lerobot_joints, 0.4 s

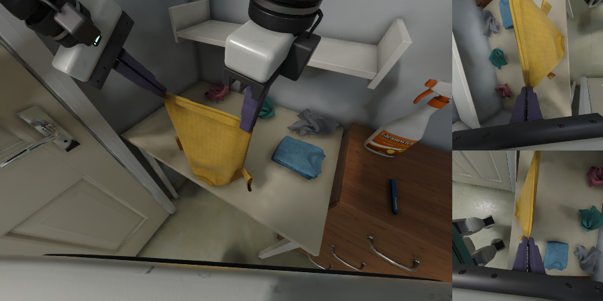R joints 112 21 -76 108 -73 99 -150, 374 -27 1110, 18 7 -98, 86 -50 12, 3. L joints 82 53 -48 118 84 -95 -59, 488 190 1108, 48 -27 -83, -73 40 -55, 3. Torso joints 345. Base. Head 3 52. Camera 146 4 1307, 62 3 -78, 5 -100 0
{"right_j1.pos": 112.5, "right_j2.pos": 21.3, "right_j3.pos": -76.3, "right_j4.pos": 107.9, "right_j5.pos": -73.4, "right_j6.pos": 99.3, "right_j7.pos": -149.8, "right_grip.pos": 3, "left_j1.pos": 82.1, "left_j2.pos": 53.1, "left_j3.pos": -48.2, "left_j4.pos": 117.7, "left_j5.pos": 83.8, "left_j6.pos": -95.4, "left_j7.pos": -58.8, "left_grip.pos": 3, "t1.pos": 344.8, "forward.pos": 0.0, "left.pos": 0.0, "turn_left.pos": 0.0, "pan.pos": 3.0, "tilt.pos": 51.5}

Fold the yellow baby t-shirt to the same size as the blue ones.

{"right_j1.pos": 109.8, "right_j2.pos": 22.7, "right_j3.pos": -79.6, "right_j4.pos": 108.1, "right_j5.pos": -78.3, "right_j6.pos": 98.4, "right_j7.pos": -151.4, "right_grip.pos": 2, "left_j1.pos": 78.4, "left_j2.pos": 51.1, "left_j3.pos": -50.7, "left_j4.pos": 116.4, "left_j5.pos": 77.9, "left_j6.pos": -90.6, "left_j7.pos": -59.7, "left_grip.pos": 3, "t1.pos": 344.8, "forward.pos": -0.2, "left.pos": 0.0, "turn_left.pos": 0.0, "pan.pos": 3.1, "tilt.pos": 51.4}
